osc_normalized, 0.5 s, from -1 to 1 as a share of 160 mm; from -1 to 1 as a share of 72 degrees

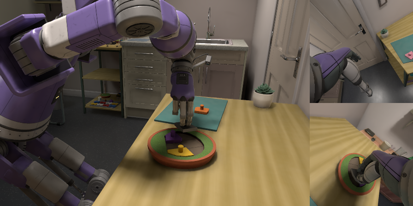R 483 -145 76, 1 0 -100, -2 -100 0, 7, tips 15 36 124, 24 58 126, 6 57 125, -10 41 62. L 426 499 278, 0 0 -100, -100 0 0, 96, tips 15 12 123, 21 -106 124, 4 -106 125, -13 -107 122. Base. Camera 441 -824 381, -7 93 -35, 100 7 1

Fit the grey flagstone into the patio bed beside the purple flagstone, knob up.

[-0.004, 0.003, -0.126, -0.003, -0.004, -0.007, 0.95, 0.000, 0.000, 0.000, 0.000, 0.000, 0.000, 0.000, 0.000, 0.000, 0.000, 0.000, 0.000, 0.000, 0.000, 0.000, 0.000, 0.000, 0.000, -1.00, 0.000, 0.000, 0.000, 0.000, 0.000, 0.000, 0.000, 0.000, 0.000, 0.000, 0.000, 0.000, 0.000, 0.000, 0.000]
